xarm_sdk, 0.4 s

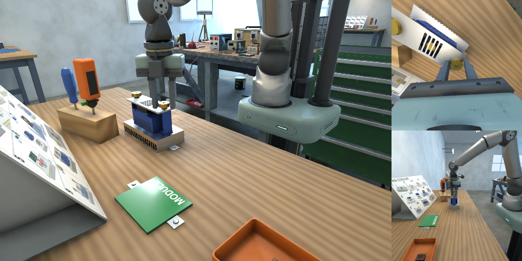R 530 -21 121, 0 0 -100, -62 78 0, 35. Base. Camera 875 473 321, -61 -67 -42, -73 68 -2
arm.set_servo_cartesian([530.4, -20.6, 121.1, 179.8, -0.1, -141.5])
arm.set_gripper_position(271)
base.move(0.0, 0.0, 0.0)

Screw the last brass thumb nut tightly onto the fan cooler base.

arm.set_servo_cartesian([530.3, -20.7, 121.2, 179.9, 0.3, -86.9])
base.move(0.0, -0.2, 0.0)
